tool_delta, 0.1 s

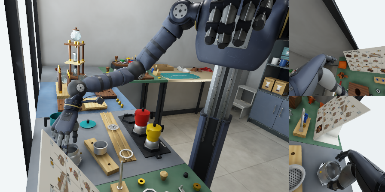R -234 458 603, 0 100 0, -12 0 -99, 76, tips 15 1 125, 24 92 126, 7 92 125, -10 40 66, -22 39 59. L 119 2 299, 0 100 0, 50 0 87, 96, tips 15 12 123, 21 -106 124, 4 -106 125, -13 -107 122, -28 -104 102. Base. Camera 538, 4 35 94, 99 -11 0

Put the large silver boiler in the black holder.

R500499508500500500501t500500500i500500500m500500500r500500499l500500500 L500500500 B500500500
